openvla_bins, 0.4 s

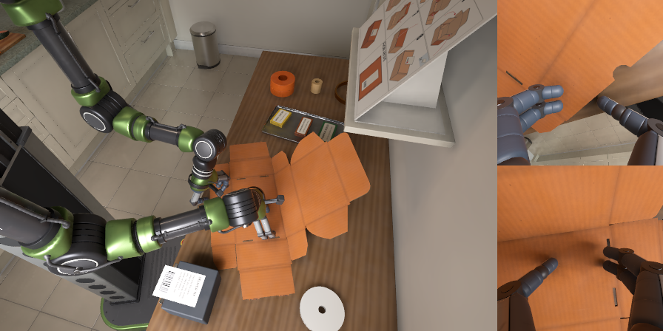R 60 173 861, 37 58 73, 5 77 -64, 65, tips 0 -42 142, 12 41 143, -12 41 143. L -116 98 940, 19 49 85, -73 65 -21, 44, tips 0 31 130, 12 -30 130, -12 -30 130. Base. Camera 812, -4 -60 -80

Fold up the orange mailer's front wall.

128 128 128 128 128 128 140 128 127 127 128 128 128 128 128 128 134 125 126 128 128 128 89 128 128 128 128 128 128 128 128 128 128 128 128
